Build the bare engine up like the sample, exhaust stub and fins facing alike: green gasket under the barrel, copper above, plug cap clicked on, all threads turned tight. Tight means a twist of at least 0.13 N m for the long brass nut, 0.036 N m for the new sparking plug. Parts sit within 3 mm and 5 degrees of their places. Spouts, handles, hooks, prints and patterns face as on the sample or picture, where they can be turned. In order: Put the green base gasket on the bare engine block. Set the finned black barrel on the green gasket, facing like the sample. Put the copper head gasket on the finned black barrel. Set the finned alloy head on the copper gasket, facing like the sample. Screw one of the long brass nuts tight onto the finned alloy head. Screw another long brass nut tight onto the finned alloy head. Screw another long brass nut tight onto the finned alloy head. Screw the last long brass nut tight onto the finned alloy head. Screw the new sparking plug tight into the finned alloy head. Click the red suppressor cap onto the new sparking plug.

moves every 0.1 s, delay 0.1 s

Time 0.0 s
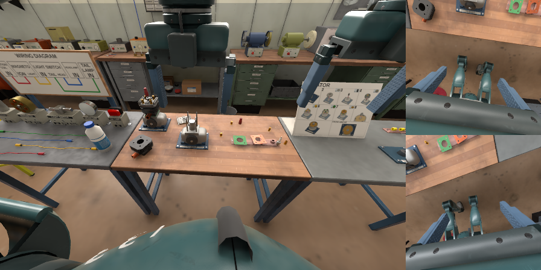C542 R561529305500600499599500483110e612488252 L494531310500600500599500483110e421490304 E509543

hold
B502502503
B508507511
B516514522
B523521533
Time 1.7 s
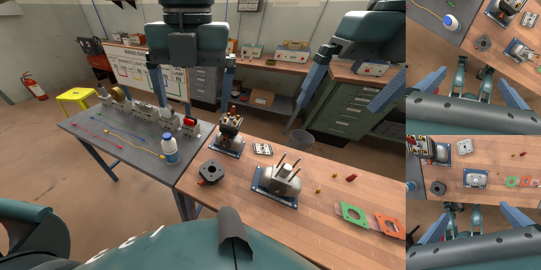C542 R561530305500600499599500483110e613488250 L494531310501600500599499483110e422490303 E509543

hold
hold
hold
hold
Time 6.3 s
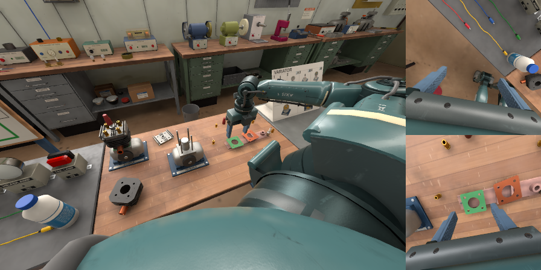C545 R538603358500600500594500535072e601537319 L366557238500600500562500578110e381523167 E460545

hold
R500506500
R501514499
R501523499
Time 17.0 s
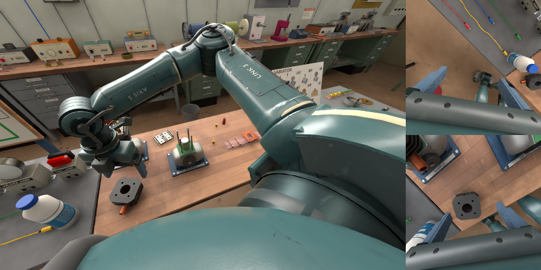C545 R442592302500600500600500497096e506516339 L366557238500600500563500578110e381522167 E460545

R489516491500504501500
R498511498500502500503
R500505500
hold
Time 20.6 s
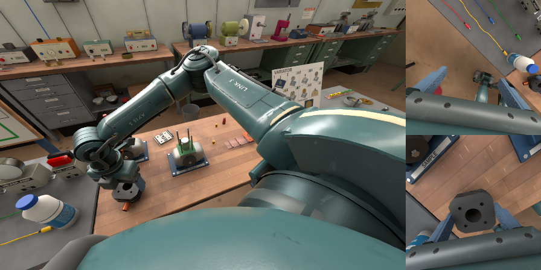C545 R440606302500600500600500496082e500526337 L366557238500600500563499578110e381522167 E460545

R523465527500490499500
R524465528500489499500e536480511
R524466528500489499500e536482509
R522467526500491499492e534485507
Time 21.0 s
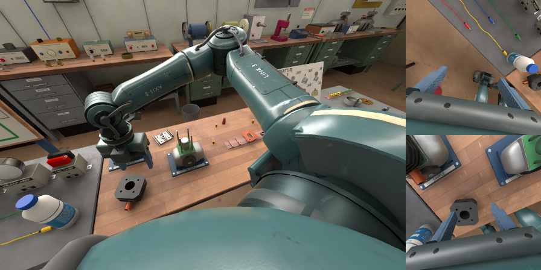C545 R449590313500600500599500510073e514518342 L366557238500600500563499578110e381522167 E460545

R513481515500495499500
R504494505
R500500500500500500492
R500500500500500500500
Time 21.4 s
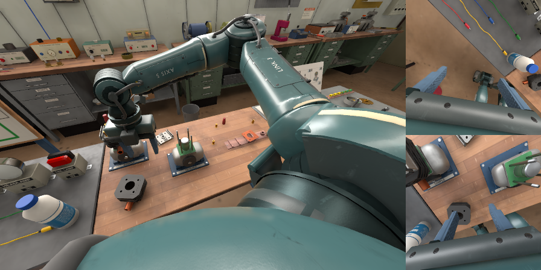C545 R454584319500600500599500517060e523514344 L366557238500600500563499578110e381522167 E460545

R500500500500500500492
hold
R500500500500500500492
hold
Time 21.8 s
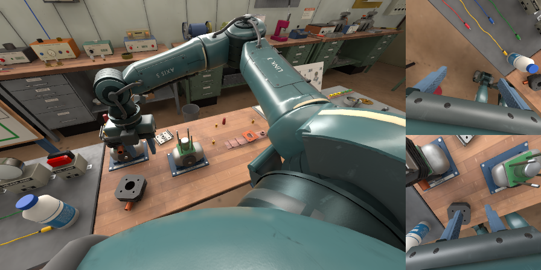C545 R454584319500600500599500517044e523514344 L366557238500600500563499578110e381522167 E460545

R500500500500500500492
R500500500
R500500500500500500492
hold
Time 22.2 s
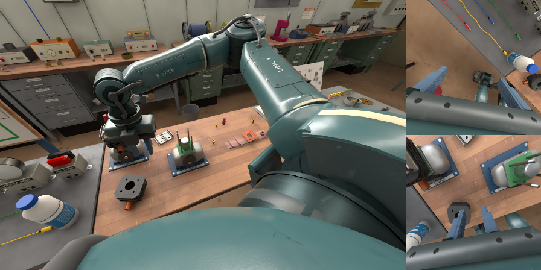C545 R454583319500600500599500517028e523514344 L366557238500600500563499578110e381522167 E460545

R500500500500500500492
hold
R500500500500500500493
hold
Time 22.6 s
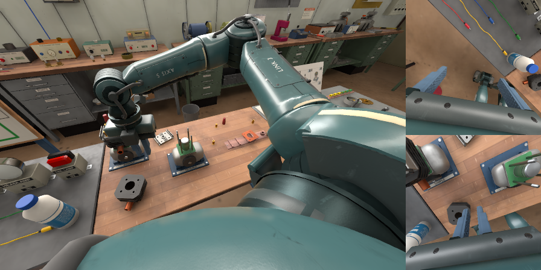C545 R454583319500600500599500517013e523514344 L366557238500600500563499578110e381522167 E460545

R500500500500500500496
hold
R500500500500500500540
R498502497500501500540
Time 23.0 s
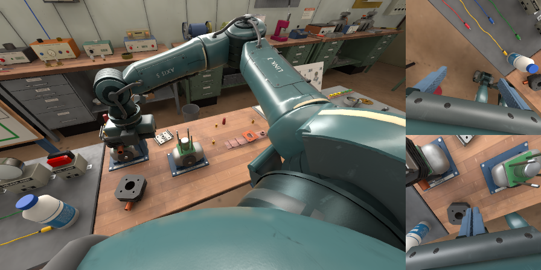C545 R454583319500600500599500517002e523514344 L366557238500600500563499578110e381522167 E460545

R494505493500502500540
R488509486500504500540
R483512480500506500540
R478516474500508500540
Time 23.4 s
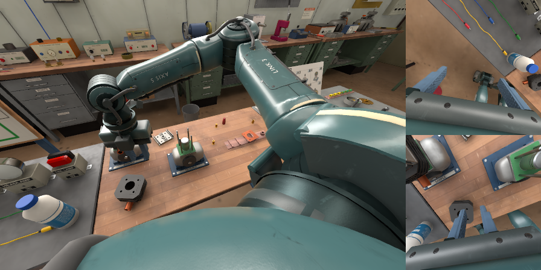C545 R450586315500600500599500513034e519514343 L366557238500600500563500578110e381522167 E460545

R475519471500510500540
R477520474500509500540
R483519480500508500540
R490516489500505501532
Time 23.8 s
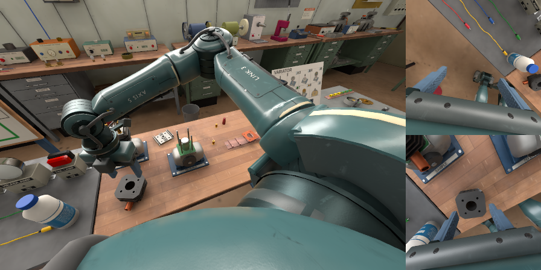C545 R441594304501600500600499500071e505518339 L366557238500600500563500578110e381522167 E460545

R497511496500503501500
R500506500
hold
hold
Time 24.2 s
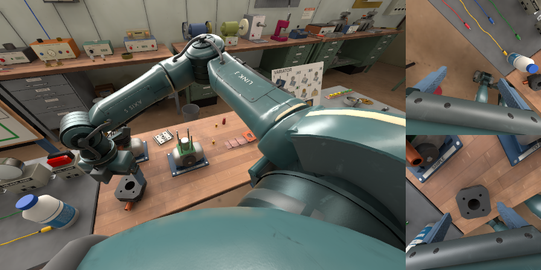C545 R439598302500600500600500496098e501521337 L366557238500600500563499578110e381522167 E460545

hold
hold
hold
R499500500
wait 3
R500504500
R501509501
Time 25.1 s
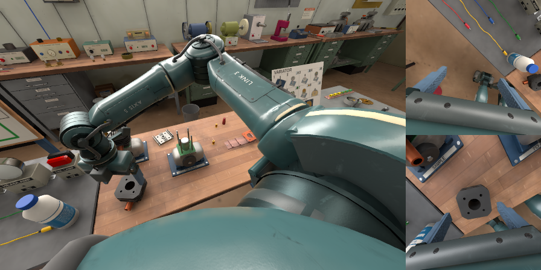C545 R439598302500600500600500496098e501521337 L366557238500600500563499578110e381522167 E460545

R501516501
R501520501e498507500
R501520500
R501518500
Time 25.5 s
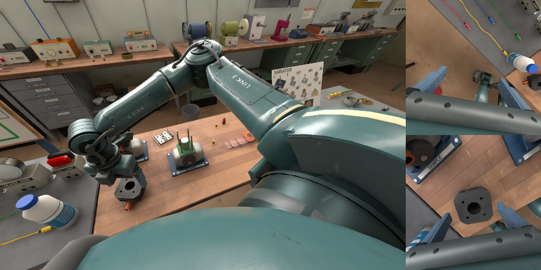C545 R439604302500600500600500496098e501523337 L366557238500600500563499578110e381522167 E460545

R500515500
R500511500
R500506500
R500502500500501500500
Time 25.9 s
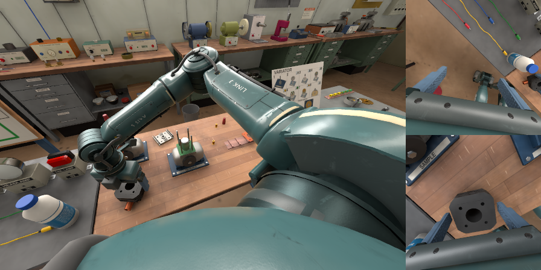C545 R440610302500600500600500496098e500527337 L366557238500600500563499578110e381522167 E460545

hold
hold
R500500501500500500492
hold
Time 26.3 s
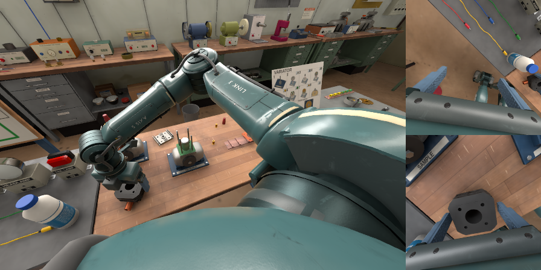C545 R440611302500600500600500495098e499527337 L366557238500600500563499578110e381522167 E460545

R500500500500500500492
hold
R500500500500500500492
hold
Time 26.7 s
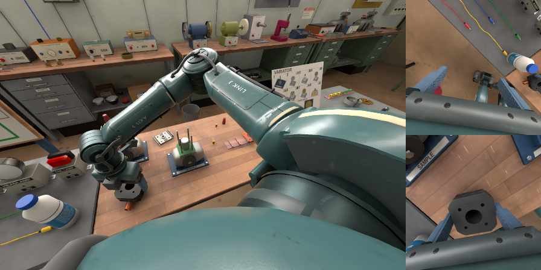C545 R440611302500600500600500495085e500527337 L366557238500600500563499578110e381522167 E460545

R499500500500500500492
hold
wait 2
R501494502500499500500
R504487506500498500500
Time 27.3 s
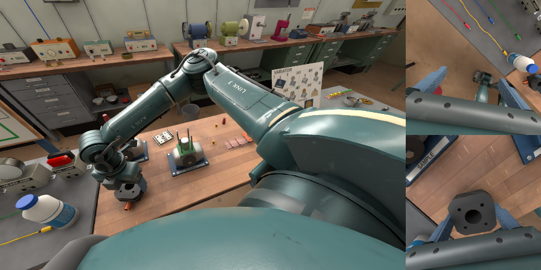C545 R440611302500600500600500495081e499527337 L366557238500600500563499578110e381522167 E460545

R510474513500495500500
R517464520500492501500
R522455526500491501500
R525452529500490500500
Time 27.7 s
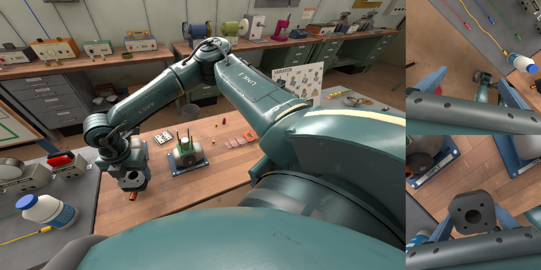C545 R445601309500600500600500504081e506523340 L366557238500600500563499578110e381522167 E460545

R525453529500489499500
R525454529500488499500e539480506
R525454530500489500500e540481504
R524454529500489500500e538484502
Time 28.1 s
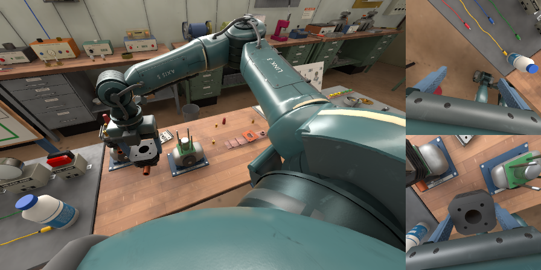C545 R456582321501600499598499520081e523514344 L366557238501600500563499578110e381522167 E460545

R523458527500490500500e533488500
R520462525500491500500e528490499
R515471519501494500500e520493499
R509480511500496500500e512495499
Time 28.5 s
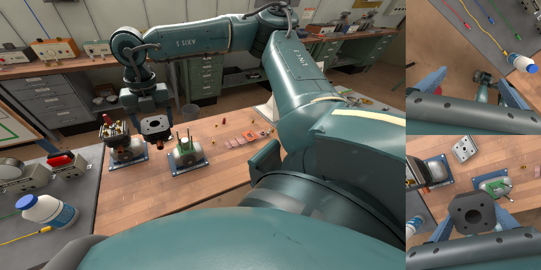C545 R465567332501600499594499533081e537509344 L366557238500600500563499578110e381522167 E460545

R504489504500498500500e505498499
Re502498499
R500497500
hold
R501497500
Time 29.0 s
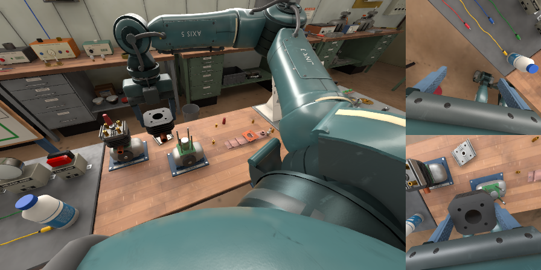C545 R467564334501600499594499535081e540508344 L366557238500600500563500578110e381522167 E460545

R504498500
R510499501
R520502504
R529503506
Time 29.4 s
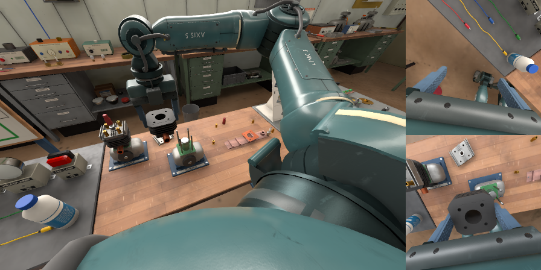C545 R469565334501600499594500535081e542509344 L366557238500600500563499578110e381522167 E460545

R533504507
R531504506
R521505504
R511505502
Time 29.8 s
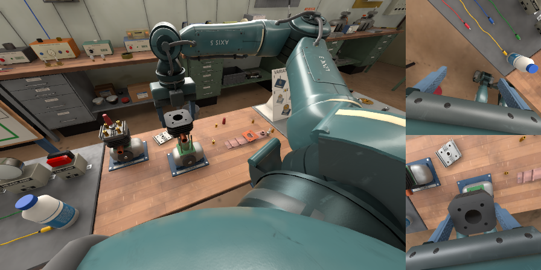C545 R482568337500600499594500535081e555513344 L366557238500600500563499578110e381522167 E460545

hold
R501498500
Re500496499
hold
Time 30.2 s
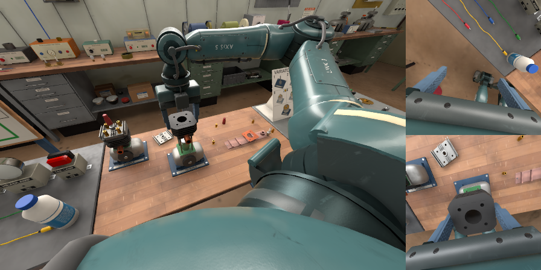C545 R484569337501600499594500535081e558514344 L366557238500600500563499578110e381522167 E460545

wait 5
R500497499
hold
hold
hold
R500498499501500500500
